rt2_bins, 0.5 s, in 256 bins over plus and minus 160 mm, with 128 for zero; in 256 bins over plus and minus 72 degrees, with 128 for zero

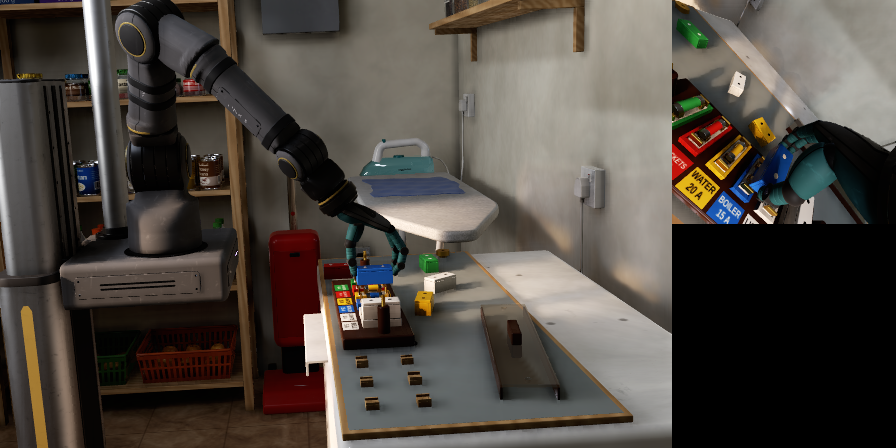R 420 -204 95, 0 0 -100, 100 0 0, 50, tips 13 8 105, 20 70 105, 6 71 105. Base. Camera 304 -1425 399, 5 98 -18, 100 -6 -4

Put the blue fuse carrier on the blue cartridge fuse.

0 128 129 125 128 128 128 144 129 127 128 127 129 128 128 128 128 128 128 128
